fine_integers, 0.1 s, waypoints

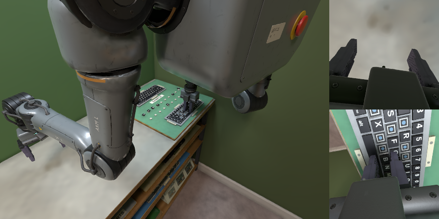R 330 -284 36, 0 0 -100, 97 23 0, 25. L 433 409 104, 0 0 -100, 0 -100 0, 94. Base. Camera -187 342 606, 62 -53 -58, -65 -76 0
32981,-28429,3605,19491,24617,-74,2475,43282,40853,10363,31415,0,-9,9400,0,0,0

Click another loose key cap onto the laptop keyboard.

33077,-28404,3628,19564,24557,-14,2184,43334,40863,10410,31416,0,-3,9400,18,-12,7
